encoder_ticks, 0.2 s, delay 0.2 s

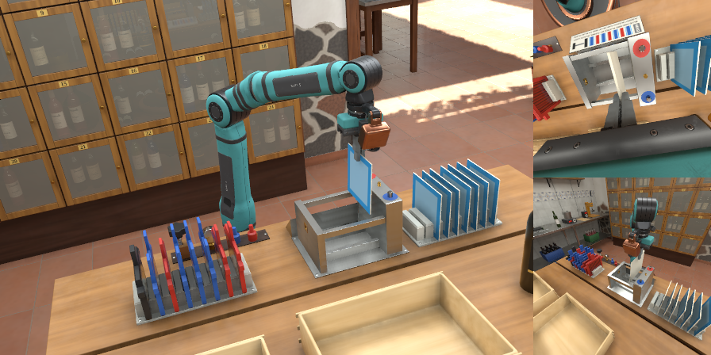R joints -43 -1 77 -3 105 31, 478 373 1180, 1 -6 -100, -20 98 -6, 2. Base. Camera 1771 102 1829, -89 1 -46, 7 99 -12
1559,2042,2926,2014,3241,2399,2,0,0,2048

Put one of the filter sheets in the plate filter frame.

1553,2028,3013,2010,3172,2403,0,0,0,2048
